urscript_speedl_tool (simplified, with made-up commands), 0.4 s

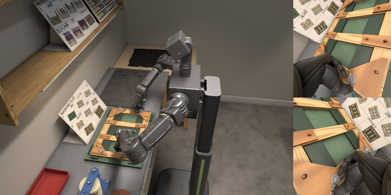R -97 1191 1405, 34 94 3, -93 34 -11, 17, tips 9 1 103, 17 32 93, 4 29 64, -8 28 56, -16 29 50. L -180 1172 989, 27 94 -21, 74 -34 -58, 14, tips 13 -4 105, 17 -32 94, 4 -29 64, -7 -28 57, -17 -29 51. Base. Camera 1243, -2 60 80, 100 3 0

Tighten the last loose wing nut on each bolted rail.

right: speedl(in_tool([-0.016, -0.003, 0.001, -0.01, 0.30, 0.79]), a=5)
right: rq_move(254)
right: set_thumb([-0.002, 0.023, 0.005])
right: set_index([0.002, 0.009, 0.013])
right: set_middle([0.000, 0.000, 0.000])
right: set_ring([0.000, 0.000, 0.000])
right: set_little([0.000, 0.000, 0.000])
left: speedl(in_tool([-0.001, 0.001, 0.000, 0.00, 0.00, 0.00]), a=5)
left: rq_move(213)
left: set_thumb([0.000, 0.000, 0.000])
left: set_index([0.000, 0.000, 0.000])
left: set_middle([0.000, 0.000, 0.000])
left: set_ring([0.000, 0.000, 0.000])
left: set_little([0.000, 0.000, 0.000])
set_base([0.000, 0.000, 0.000])
